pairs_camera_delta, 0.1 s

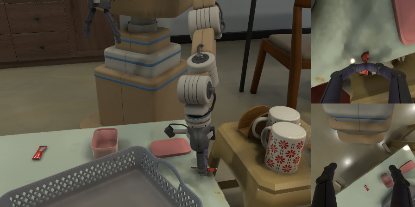R -187 -234 1027, 1 89 46, 84 24 -49, 126, tips 0 -74 146, 0 74 147. L 127 179 768, 16 89 42, 21 -45 87, 0, tips 0 13 130, 0 1 130. Camera 519, -1 -89 -45

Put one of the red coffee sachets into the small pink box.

R: position x=+0 y=+0 z=+0 rotation rx=-0.1 ry=+0.0 rz=+0.0 | L: position x=-13 y=-30 z=-8 rotation rx=+0.1 ry=+1.5 rz=+1.4 thumb thumb_x=+0 thumb_y=-5 thumb_z=-2 index index_x=+0 index_y=+7 index_z=-5
